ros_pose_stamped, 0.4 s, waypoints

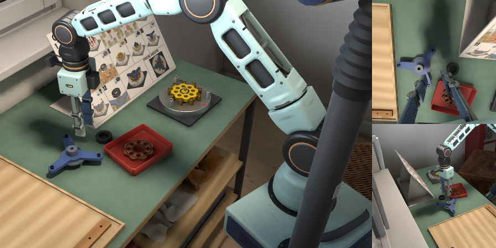R 560 250 107, 0 0 -100, 61 -79 0, 39. Base. Camera -346 660 903, 59 -50 -63, -62 -78 4
pose: {position: {x: 0.5596, y: 0.2505, z: 0.1073}, orientation: {x: 0.947, y: 0.322, z: 0.000, w: 0.000}}
gripper: {position: 0.0388}
base: {forward: 0.0000, left: 0.0000, turn_left: 0.000}

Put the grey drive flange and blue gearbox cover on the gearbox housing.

pose: {position: {x: 0.5508, y: 0.2982, z: 0.0831}, orientation: {x: 0.947, y: 0.322, z: 0.000, w: -0.001}}
base: {forward: -0.0001, left: 0.0001, turn_left: 0.000}
